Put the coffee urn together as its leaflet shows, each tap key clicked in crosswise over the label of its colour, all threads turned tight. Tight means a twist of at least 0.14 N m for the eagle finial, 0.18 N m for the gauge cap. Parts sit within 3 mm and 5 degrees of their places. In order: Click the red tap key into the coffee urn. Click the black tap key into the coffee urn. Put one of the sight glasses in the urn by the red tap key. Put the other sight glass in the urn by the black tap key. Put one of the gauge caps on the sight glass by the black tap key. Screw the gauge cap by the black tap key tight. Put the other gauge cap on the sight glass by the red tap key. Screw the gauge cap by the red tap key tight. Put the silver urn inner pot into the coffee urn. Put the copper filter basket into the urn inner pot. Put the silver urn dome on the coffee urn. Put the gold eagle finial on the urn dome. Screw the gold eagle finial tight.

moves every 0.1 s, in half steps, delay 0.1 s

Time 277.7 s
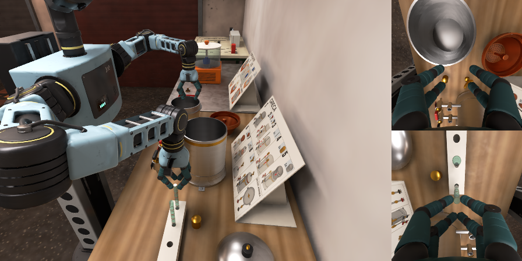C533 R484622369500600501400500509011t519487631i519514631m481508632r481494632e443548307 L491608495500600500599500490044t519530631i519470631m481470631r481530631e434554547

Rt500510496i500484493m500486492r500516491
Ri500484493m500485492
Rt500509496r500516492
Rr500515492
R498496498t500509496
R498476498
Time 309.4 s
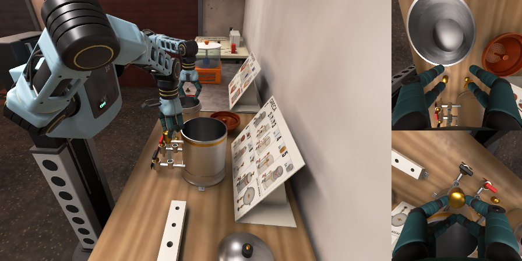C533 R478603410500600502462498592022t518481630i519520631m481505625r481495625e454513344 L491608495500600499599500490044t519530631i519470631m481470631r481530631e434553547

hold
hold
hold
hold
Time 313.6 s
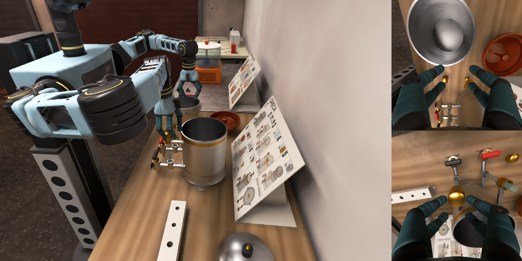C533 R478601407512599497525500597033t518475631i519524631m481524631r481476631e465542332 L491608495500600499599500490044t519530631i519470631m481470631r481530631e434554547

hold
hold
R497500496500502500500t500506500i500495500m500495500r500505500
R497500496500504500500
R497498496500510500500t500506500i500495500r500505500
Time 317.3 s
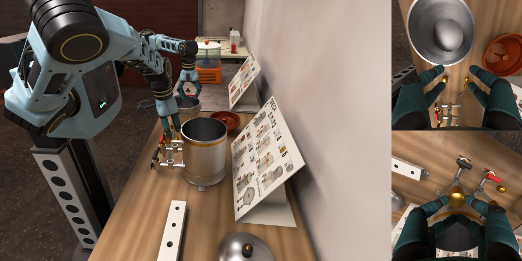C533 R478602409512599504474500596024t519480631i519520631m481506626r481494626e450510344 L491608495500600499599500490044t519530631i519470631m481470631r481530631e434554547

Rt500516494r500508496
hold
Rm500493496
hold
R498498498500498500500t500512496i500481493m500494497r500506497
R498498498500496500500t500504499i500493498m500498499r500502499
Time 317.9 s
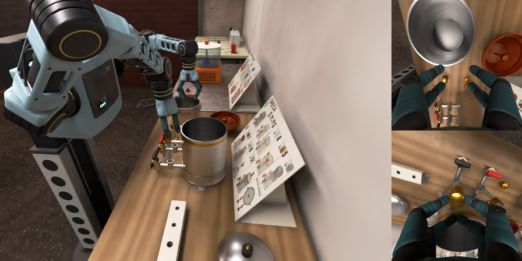C533 R478602409512599503479500598024t518480631i519520631m481506626r481494626e450509344 L491608495500600499599500490044t519530631i519470631m481470631r481530631e434554547

R496498501500488500500t500499500i500501500m500501500r500499500
R494498503500466500500t500497500i500503500m500503500r500497500
R493498507500440500500t500496500i500504500m500504501r500495501
R492498510500408500500m500503500r500496500
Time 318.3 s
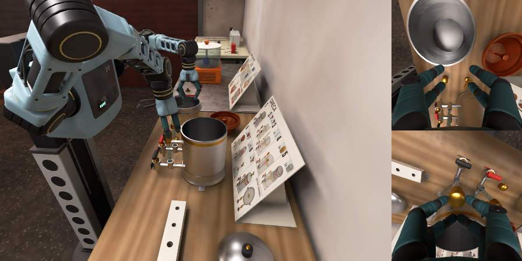C533 R478602409511599503472500596028t518478631i519523631m481508626r481493627e451510344 L491608495500600499599500490044t519530631i519470631m481470631r481530631e434554547

R488498512502384500500t500498500
R486500511502368500500t500500499i500499500m500506501r500493501
R481500509502362500500t500501500i500499500m500510503r500490503
R481500505500360500500m500511503r500490503
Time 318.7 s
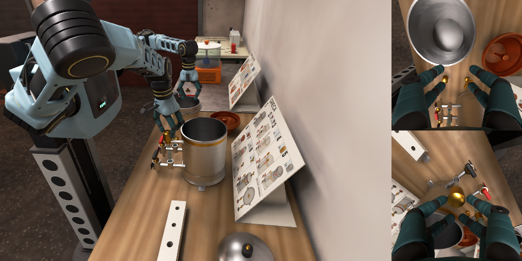C533 R476602411507599510422500562034t518475631i519525631m481512627r481488627e454516338 L491608495500600499599500490044t519530631i519470631m481470631r481530631e434554547

R478500502500360500500t500500501m500509503r500492503e521544480
R479500497500360500500r500494502e520542484
R479500494502360500500m500503501e518538489
R480500489502360500500m500502501
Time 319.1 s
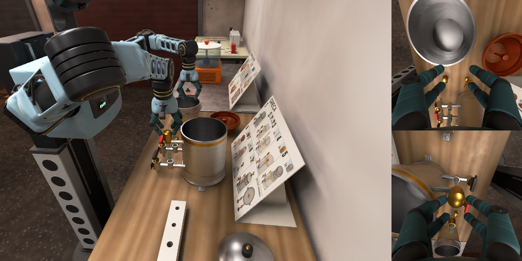C533 R473602412498599511401499485032t518476631i519524631m481522630r481478630e458524334 L491608495500600499599500490044t519530631i519470631m481470631r481530631e434554547

R482500487502360500500
R485500482502360500500
R489498482500360500500
R492498479500360500500e513524504
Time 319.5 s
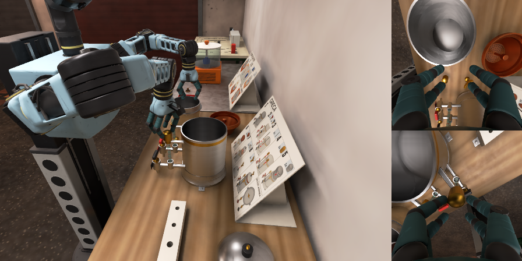C533 R470602410489599507444500417033t518476632i519524631m481524631r481476631e461531333 L491608495500600499599500490044t519530631i519470631m481470631r481530631e434553547

R496500478500360500500e511520506
R499500480502360500500e509518507
R503500481502360500500e509518505
R507500481502360500500e507514505
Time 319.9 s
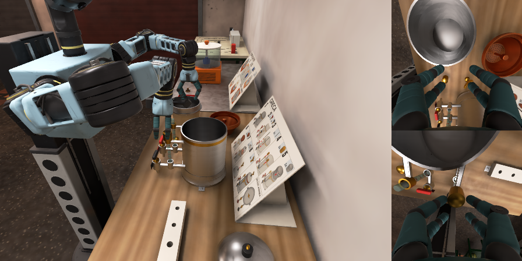C533 R470602407488599497522500403033t518476632i519524631m481524631r481476631e463535334 L491608495500600499599500490044t519530631i519470631m481470631r481530631e434553547

R511500482500360500500e509518505
R514500485500362500500e507514503
R514498489500362500500
R517498495500360500500
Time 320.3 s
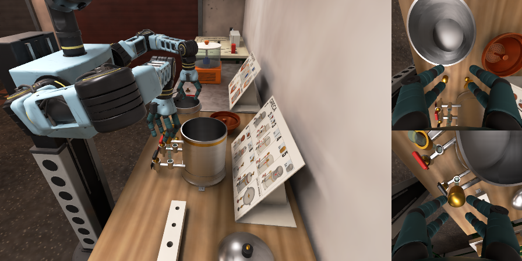C533 R472602404493599490587501450033t518476632i519524631m481524631r481476631e465538334 L491608495500600499599500490044t519530631i519470631m481470631r481530631e434553547

R518500499500360498500
R519500503502360498500
R517500505502360500500e499510494
R514500508500360500500
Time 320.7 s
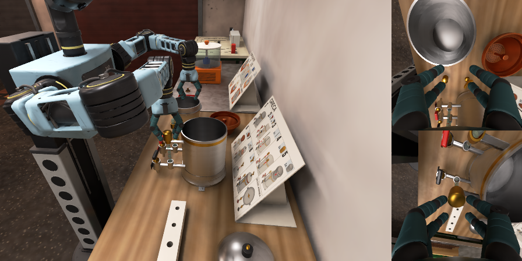C533 R475602404503599488596500529033t518476632i519524631m481524631r481476631e465541334 L491608495500600499599500490044t519530631i519470631m481470631r481530631e434553547

R510498510500362500500
R506498513500376500500
R504498513500394500500
R503500508500430498500
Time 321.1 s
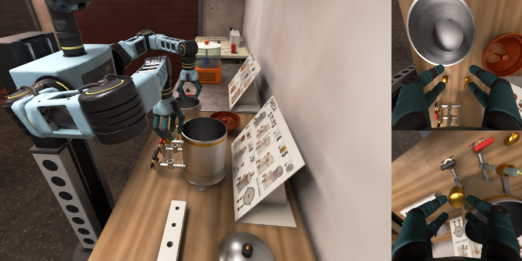C533 R478602406510599494546500589033t518476632i519524631m481524631r481476631e465542333 L491608495500600499599500490044t519530631i519470631m481470631r481530631e434554547

hold
hold
hold
hold
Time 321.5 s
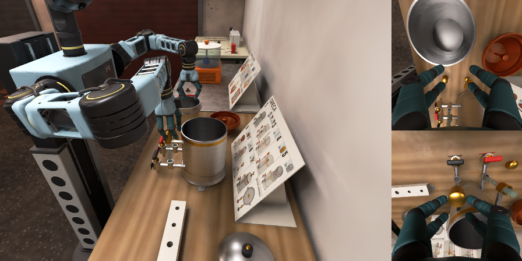C533 R478602407512599498516500599033t518476632i519524631m481524631r481476631e465544332 L491608495500600499599500490044t519530631i519470631m481470631r481530631e434554547

R496498499502502502500t500506500i500495500m500495500r500505500
R496498499502504502500
R496498499502510500500t500506500i500495500m500495500
R497500496500520500500t500503499i500497499m500499500r500501500
R495500495500540500500t500514494i500480492m500483493r500517493
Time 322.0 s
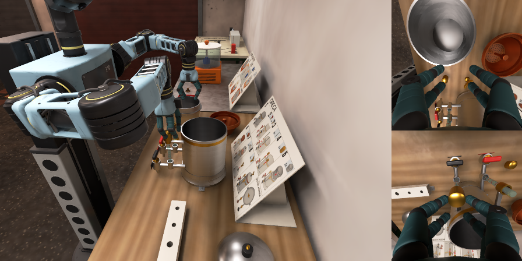C533 R478602407511599498519500598027t518479632i519522632m481520631r481480631e465544332 L491608495500600499599500490044t519530631i519470631m481470631r481530631e434554547

R494500491500564500500t500524489i500466483m500469484r500531484e501490506
R490498488500598500500t500527487i500462479m500467481r500533481e501486508
R487498486500624500500t500524489i500465481m500481489r500518489e500478510
R483496487500642500500t500521490i500468484m500486492r500514492
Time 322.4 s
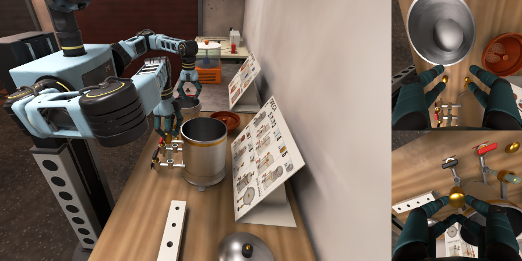C533 R478602405510599495550500587023t518481631i519521631m481505626r481495625e465543333 L491608495500600500599500490044t519530631i519470631m481470631r481530631e434553547

R480496489500648502500t500520492i500470486m500488494r500512494
R478496492500650502500t501519492i500472487m500489494r500510495
R477498496500650502500t501518493m500490495
R478496502498652500500i500473488r500509495e498488502
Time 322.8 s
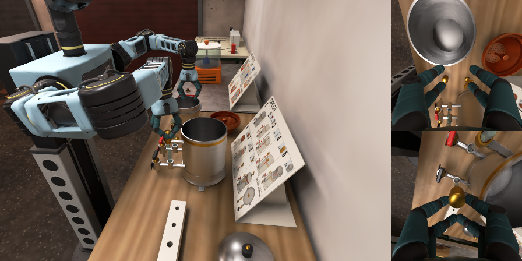C533 R475602403502599489598500521024t518481631i519521631m481506626r481494626e465540334 L491608495500600500599500490044t519530631i519470631m481470631r481530631e434554547

R479496506498652500500t500517493m500491495e496482501
R479496510500652500500i500474489r500508496e494482499
R482498513500650500500e491482495
R487498517500650502500e491482493
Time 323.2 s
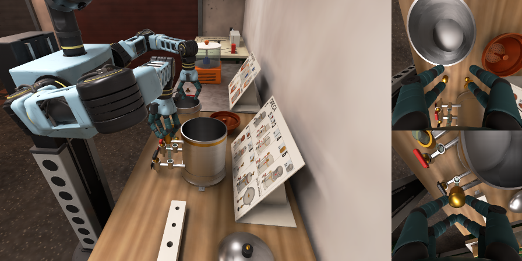C533 R471602404492599490578500437024t519481631i519521631m481506626r481494626e465538334 L491608495500600499599500490044t519530631i519470631m481470631r481530631e434553547

R491498518500650502500e489480494
R495496519500650500500
R499498518500650500500
R503498518500650500500
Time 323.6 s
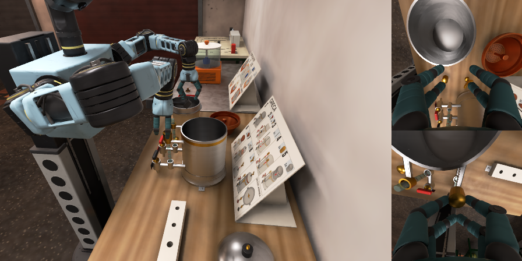C533 R469602408487599500501500400024t519481631i519521631m481506626r481494626e463534334 L491608495500600499599500490044t519530631i519470631m481470631r481530631e434553547

R507498515500652500500e483468497
R510496512500650500500e482462501
R514498510500650500500e481458505
R515498506500650500500e481458509
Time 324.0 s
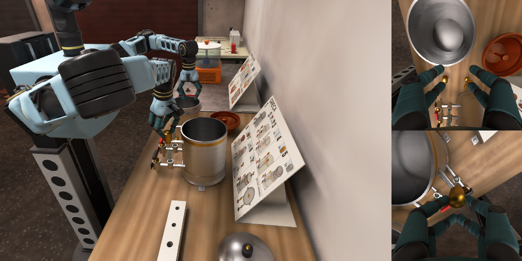C533 R471602411492599510423500436024t519480631i519521631m481506626r481494626e460530333 L491608495500600499599500490044t519530631i519470631m481470631r481530631e434554547

R516498501500652500500t500518493i500473488m500490495r500509495e480454516
R518498497500652500500e479450520
R517496493500650500500e478448526
R514496487498650500500e475448533
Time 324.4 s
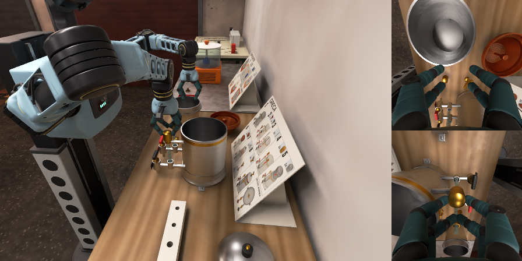C533 R475602412502599513402499519024t519480631i519520631m481506626r481494626e457522335 L491608495500600500599500490044t519530631i519470631m481470631r481530631e434553547

R512498486498648500500e476448537
R507498485498632500500e476454539
R504496485500610500500e479462534
R500496490500572500500
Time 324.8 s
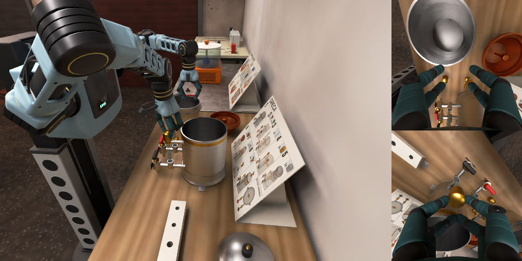C533 R478602410510599506449499586024t519480631i519520631m481506626r481494626e453513341 L491608495500600500599500490044t519530631i519470631m481470631r481530631e434554547

hold
hold
hold
hold
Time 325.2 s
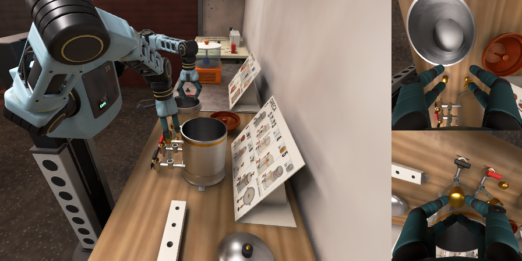C533 R478602409511599503479499598024t518480631i519520631m481506626r481494626e451510343 L491608495500600500599500490044t519530631i519470631m481470631r481530631e434554547

R498498500500496500500t500514495i500480492m500493496r500507496
R496498501500488500500t500505499i500493498m500497499r500502499
R495496505500466500500t500499500i500501500m500501500r500499500
R493498507500438500500t500497500i500503500m500503500r500497500
R492498510500406500500t500496499i500504499m500504500r500496500
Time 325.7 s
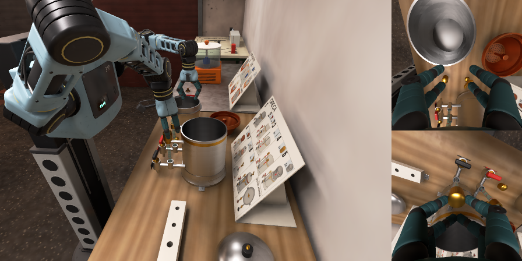C533 R478602409511599504472499596026t518479631i519521631m481506626r481493626e451511343 L491608495500600499599500490044t519530631i519470631m481470631r481530631e434554547

R488500510500382500500i500504499
R486500511502368500500t500499500i500501500
R481500509502362500500t500501500m500508502r500492502
R481500505502360498500m500511504r500490504
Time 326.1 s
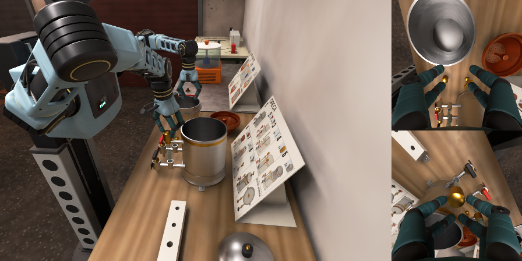C533 R476602411507599510422499562034t519475630i519525630m481510626r481490626e455518338 L491608495500600499599500490044t519530631i519470631m481470631r481530631e434553547

R478498502502360498500m500511504r500489504e519542482
R477500498502360498500t500500501m500508503r500492503
R479500494500360500500m500505501
R480500489500360500500r500497501
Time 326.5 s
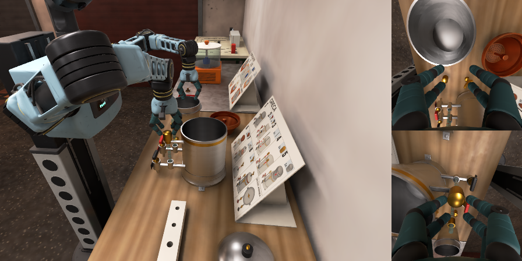C533 R473602412498599512401500485032t519476631i519524631m481521630r481479630e459525334 L491608495500600499599500490044t519530631i519470631m481470631r481530631e434553547

R482500487500360500500m500502500
R485500484502360500500r500498500
R489500482502360500500e513526502
R492498479502362500500r500499500e511522504
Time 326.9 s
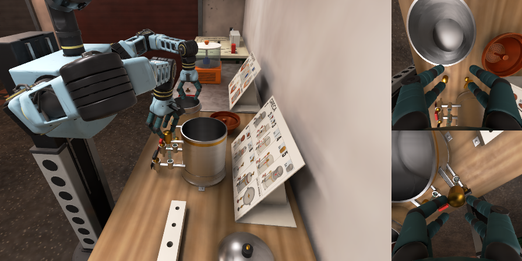C533 R470602410489599507444500417032t519476632i519524631m481524631r481476631e462532333 L491608495500600499599500490044t519530631i519470631m481470631r481530631e434553547

R494498479502362498500e509518507
R498498478502360498500e509518507
R503500479500360500500e509516507
R509500480500360500500
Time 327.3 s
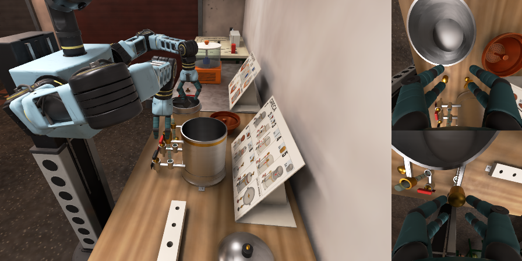C533 R469602407488599498522501402032t519476632i519524631m481524631r481476631e463536333 L491608495500600499599500490044t519530631i519470631m481470631r481530631e434553547

R511500484500360500500
R514500487502360500500
R514500489502360498500e504512501
R517500493500360498500e504510501
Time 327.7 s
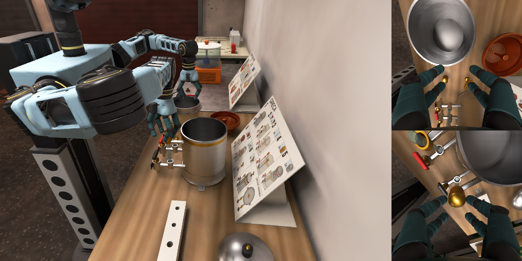C533 R471602404493599490587501450032t519476632i519524631m481524631r481476631e465539334 L491608495500600499599500490044t519530631i519470631m481470631r481530631e434554547

R518500497500360498500e502508500
R517498503500360500500e502510498
R515500506500360500500e501512494
R514498510500362500500e501514492
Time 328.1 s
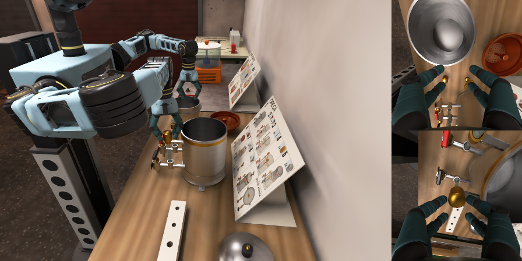C533 R475602404503599489596500530032t519476632i519524631m481524631r481476631e465540334 L491608495500600499599500490044t519530631i519470631m481470631r481530631e434554547

R512500512502364498500e498512490
R508500513502376498500
R504500511500394500500
R501498508500430500500
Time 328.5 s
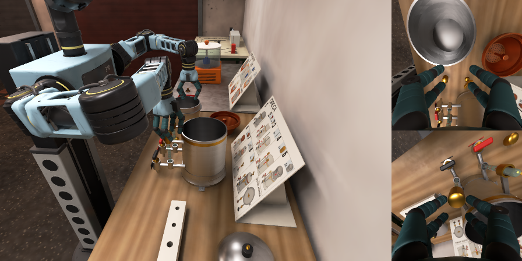C533 R478602406510599495546500589032t519476632i519524631m481524631r481476631e465542333 L491608495500600499599500490044t519530631i519470631m481470631r481530631e434554547

R498498502500464500500
hold
R498500498
hold
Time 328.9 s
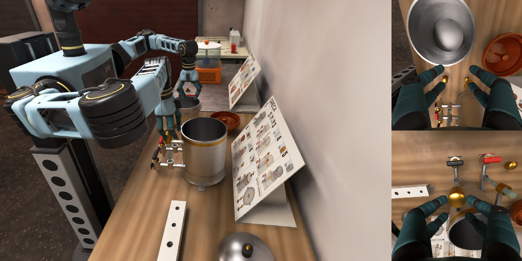C533 R478602407511599498516500599032t519476632i519524631m481524631r481476631e465544332 L491608495500600499599500490044t519530631i519470631m481470631r481530631e434554547

hold
Rt500506499i500496500m500496500r500505500
R500498498500504498500
R499498496500510498500t500506499i500496500m500496500
R499498496500520498500t500500499i500501500m500496500r500504500
R497500494500540500500t500506498i500491498m500492498r500508498
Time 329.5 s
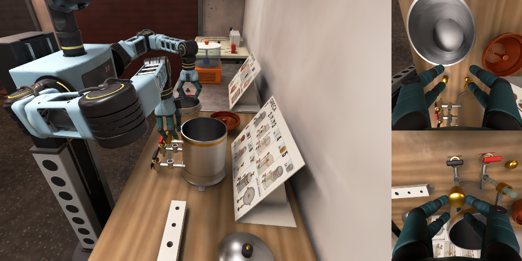C533 R478602407512599498518500598027t519479631i519522631m481521631r481480631e465543332 L491608495500600499599500490044t519530631i519470631m481470631r481530631e434554547

R494500491500564500500t500519493i500472488m500475489r500526488
R490500488500598500500t500530485i500458475m500462476r500538475
R485498484500624500500t500532483i500456471m500466475r500534475
R482496487500642500500t500528486i500460475m500476484r500523484e502484510
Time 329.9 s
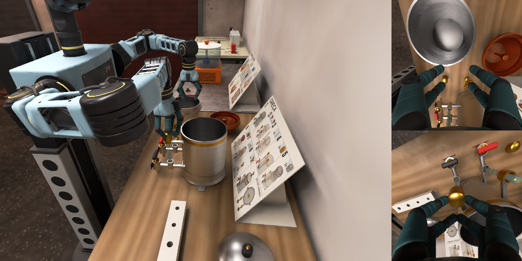C533 R478602406511599494550500587023t518480630i519520631m481506626r481495625e465543333 L491608495500600500599500490044t519530631i519470631m481470631r481530631e434554547

R480496489500648500500t500525488i500463478m500479487r500520487e499482508
R477496494500650500500t500524489i500464480m500481488r500519488e499482506
R477496498500652500500t500523489i500466481m500482489r500517489e498486502
R478496502502652500500t501523490i500467482m500483490r500517490e496488501
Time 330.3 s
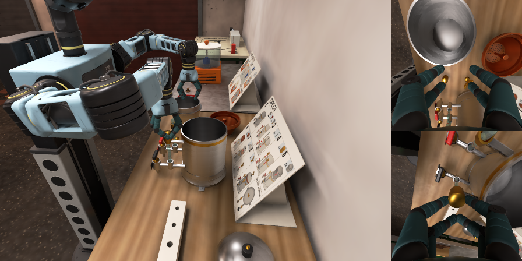C533 R475603403503599488598500521023t518481630i519520631m481505626r481495625e465540334 L491608495500600500599500490044t519530631i519470631m481470631r481530631e434554547

R479496506502652500500t501522490m500484490r500516490e496490499
R482496511502650500500t501522491i500468483r500516491e493488497
R484496515502650502500e493486495
R489496518502650502500m500484491e491484495
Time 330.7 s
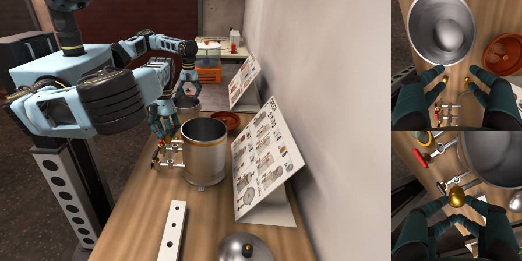C533 R471603404493599490578499438023t519480630i519520631m481505626r481495625e465538334 L491608495500600499599500490044t519530631i519470631m481470631r481530631e434553547

R493496519502652500500e491484493
R497496519500652500500t500521491i500469484m500485491r500515491e489480494
R501496520500652500500e487474494
R507496517500650500500
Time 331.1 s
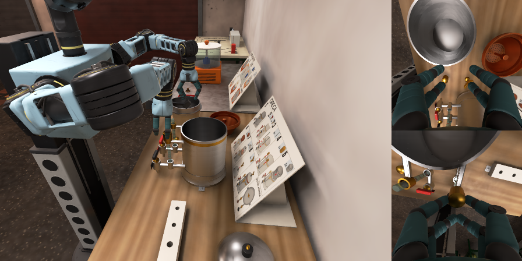C533 R469603408488599500501500400023t519480630i519520631m481506626r481495626e463536333 L491608495500600499599500490044t519530631i519470631m481470631r481530631e434553547

R511496516502650500500t500520492i500470485m500486492r500514492
R514498512502650498500
R516496509502650498500
R519496505500652498500e481456509
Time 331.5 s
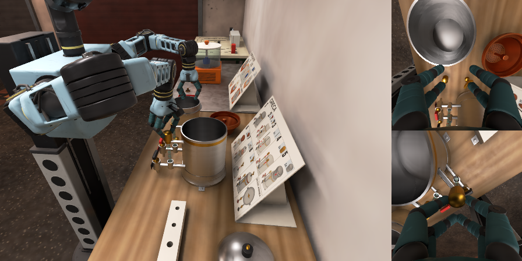C533 R471603411492599509424500435023t519480630i519520631m481506626r481495626e461531333 L491608495500600499599500490044t519530631i519470631m481470631r481530631e434553547

R518496501500652500500e480450514
R519496495500652500500e479448520
R519496491500650500500e478448524
R516496487500650500500
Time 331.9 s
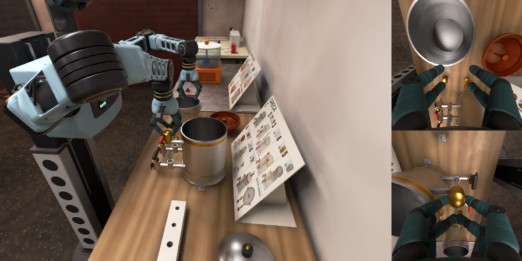C533 R475603412502599512402500519023t519480630i519520631m481506626r481495626e458524335 L491608495500600499599500490044t519530631i519470631m481470631r481530631e434553547

R511496484500646500500
R507496483500632500500
R504496485500610500500
R500496490500572498500
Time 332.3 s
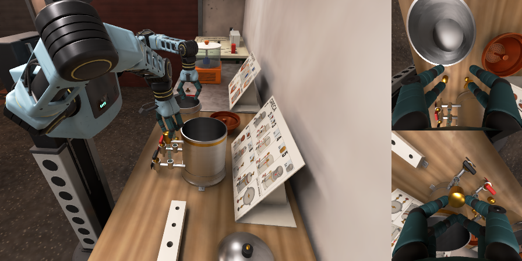C533 R478603410510599507449499586023t519480630i519520631m481506626r481495626e454515339 L491608495500600500599500490044t519530631i519470631m481470631r481530631e434553547

R499496494
R497496496500512500500
hold
hold
